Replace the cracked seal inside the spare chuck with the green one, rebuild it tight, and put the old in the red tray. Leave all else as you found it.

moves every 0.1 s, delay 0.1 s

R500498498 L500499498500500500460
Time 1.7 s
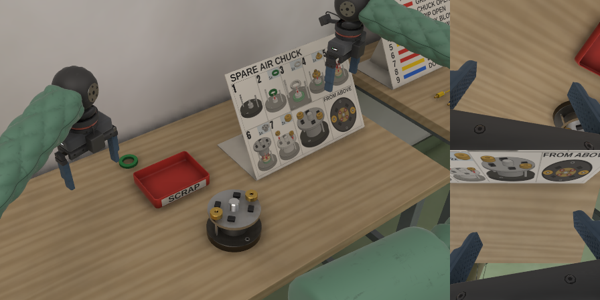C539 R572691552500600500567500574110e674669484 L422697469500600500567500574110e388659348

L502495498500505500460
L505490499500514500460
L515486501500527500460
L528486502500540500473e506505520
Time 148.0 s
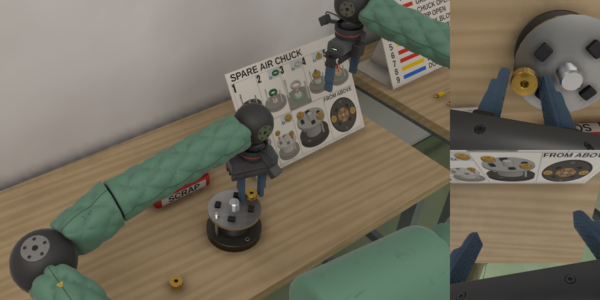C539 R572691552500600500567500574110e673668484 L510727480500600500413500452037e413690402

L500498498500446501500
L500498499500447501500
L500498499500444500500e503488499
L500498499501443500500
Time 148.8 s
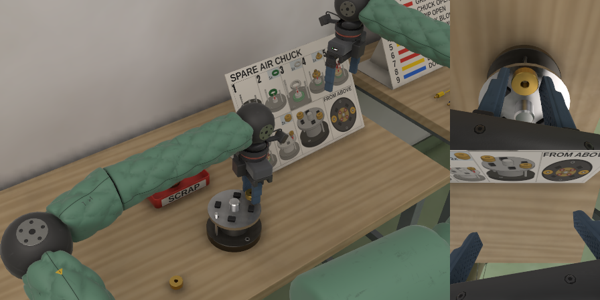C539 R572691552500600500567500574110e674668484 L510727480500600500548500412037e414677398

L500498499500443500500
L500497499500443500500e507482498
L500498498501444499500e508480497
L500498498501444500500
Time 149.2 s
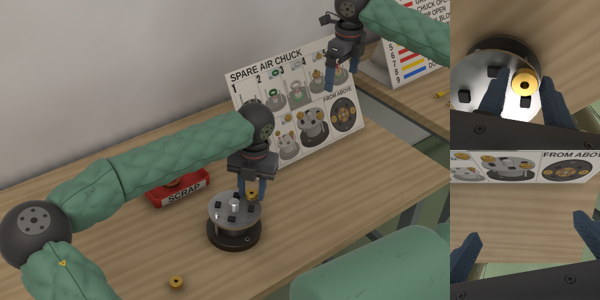C539 R572691552500600500567500574110e674668484 L510727480500600500600500490037e416665395

L500498498500444500500e511479498
L501498499500444500500
L500498499500444500500e513478498
L500498499500444500500
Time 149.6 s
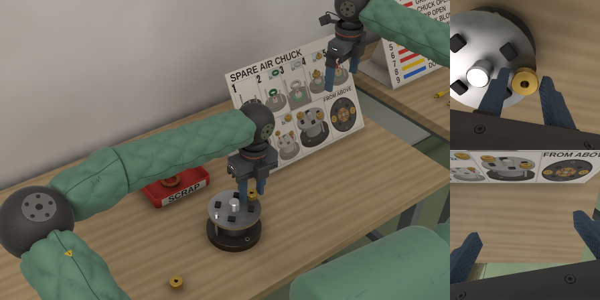C539 R572691552500600500567500574110e673668484 L510726480500600500580500560037e419656393

L500497499501444500500e516476497
L500498498501442500500e519473496
L500498498500441500500
L500498499500443500482e523474497
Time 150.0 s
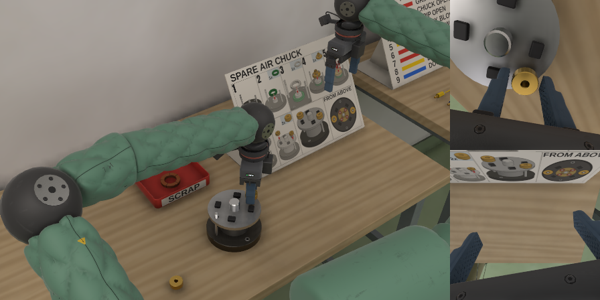C539 R572691552500600500567500574110e673668484 L510726480500600500506500600037e426643389

L500498499501459500500
L500498498501482500500
hold
hold
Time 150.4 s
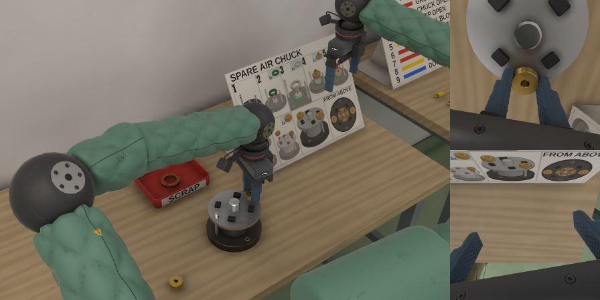C539 R572691552500600500567500574110e673668484 L510726480500600500458500591029e432634387

hold
L500499499500522500500
L500498499500544500500e484529513
L500498499500554499500
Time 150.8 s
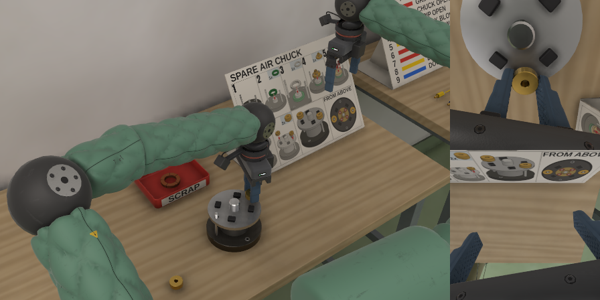C539 R572691552500600500567500574110e673668484 L510726480499600500489500599028e428639388

L500498499500557499500e483535514
L500498499500558500500
L500498499500558500500e487535514
L500498499500557499500
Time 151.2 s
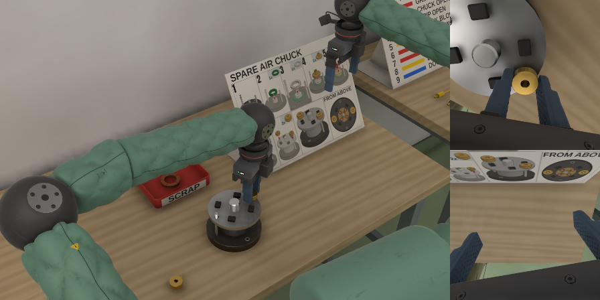C539 R572691552500600500567500574110e673668484 L510726480499600500559500581028e423649391

L500498499500557499500e491533513
L500498499500557500500
L500498499500557500500e495529512
L500498499500558500500
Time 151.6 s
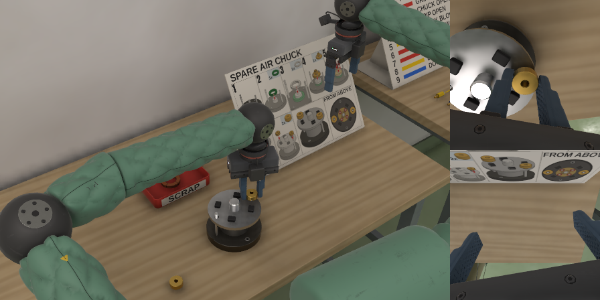C539 R572691552500600500567500574110e673668484 L510726480500600500600500508028e417661394

L500498499500557500500e497527511
L500498499500556500500
L500498499500556500500e499525510
L500498499500557500500
